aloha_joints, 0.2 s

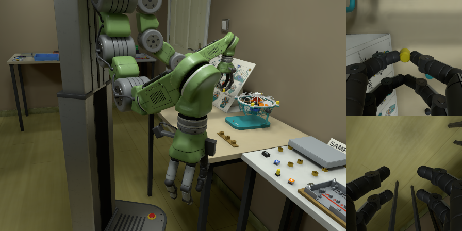R joints 50 -2 43 77 109 161 -11, 352 -519 155, 0 0 -100, 34 94 0, 35, tips 19 -26 146, 18 25 147, -18 25 147, -18 -25 146. L joints 30 7 34 75 108 156 109, 462 435 150, -4 7 -100, -89 -46 0, 10, tips 18 13 146, 18 -12 146, -18 -5 145, -18 6 145. Torso joints 763. Base. Camera 373 -1008 516, -11 93 -36, 99 14 5
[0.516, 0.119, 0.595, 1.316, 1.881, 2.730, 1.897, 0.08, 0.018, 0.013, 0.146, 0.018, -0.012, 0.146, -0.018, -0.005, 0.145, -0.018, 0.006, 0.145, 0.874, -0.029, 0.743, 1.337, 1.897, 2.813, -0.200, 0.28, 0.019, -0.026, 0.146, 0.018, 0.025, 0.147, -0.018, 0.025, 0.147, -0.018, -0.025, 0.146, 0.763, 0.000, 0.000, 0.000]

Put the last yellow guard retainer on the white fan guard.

[0.424, 0.183, 0.636, 1.224, 1.745, 2.892, 2.201, 0.00, 0.018, 0.000, 0.140, 0.018, 0.007, 0.137, -0.018, 0.012, 0.136, -0.018, -0.012, 0.136, 0.875, -0.030, 0.744, 1.336, 1.897, 2.814, -0.201, 0.28, 0.019, -0.026, 0.146, 0.018, 0.026, 0.147, -0.018, 0.026, 0.147, -0.018, -0.025, 0.146, 0.763, 0.000, 0.000, 0.000]
